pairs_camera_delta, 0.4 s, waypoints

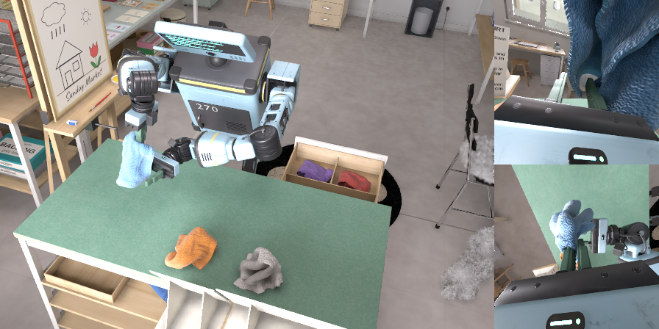R -336 -84 1454, -20 72 67, 39 -57 72, 6. L -343 50 1518, -54 50 -68, -84 -37 40, 36. Base. Camera 2019, 4 -78 -63

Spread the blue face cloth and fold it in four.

R: position x=+0 y=+0 z=+0 grip=+1 | L: rotation rx=+0.1 ry=+0.1 rz=+0.0 | base forward=+0 left=+0 turn_left=+0.0
